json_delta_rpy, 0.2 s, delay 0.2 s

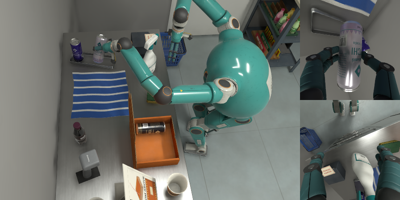R 370 36 176, 0 0 -100, 0 100 0, 126, tips 0 -75 146, 12 74 147, -12 74 147. L 751 144 170, 66 -32 -68, 70 59 40, 48, tips 0 33 145, 12 -32 147, -12 -33 147. Base. Camera 343 1092 1307, 6 -53 -85, -97 -22 7

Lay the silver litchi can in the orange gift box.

{"left": {"position": {"x": -39.6, "y": 17.4, "z": 7.4}, "rotation": {"roll": 14.2, "pitch": 1.6, "yaw": -5.4}, "grip": 0.27}}
